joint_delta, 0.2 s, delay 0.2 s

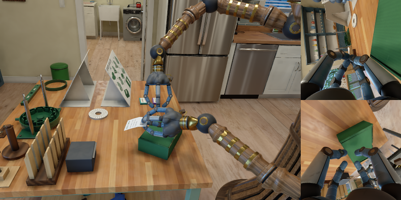R joints 27 103 -131 85 -36 42 107, 720 -80 158, -12 43 -90, -7 90 44, 40, tips 0 -29 179, 30 0 179, 0 30 179, -30 0 179. L joints 74 34 -107 114 -9 -38 88, 758 109 168, 90 -30 -30, -43 -60 -68, 0, tips 0 4 178, 16 -2 175, 1 -13 176, -13 -1 180. Torso joints 392. Base. Camera 655 959 748, 9 -87 -48, -99 -13 5

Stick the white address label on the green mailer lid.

R500500500500500500500501i500500500m500500500r500500500 L556521381569496513494500t500490494i496506498m497507497r518500489 B500500500
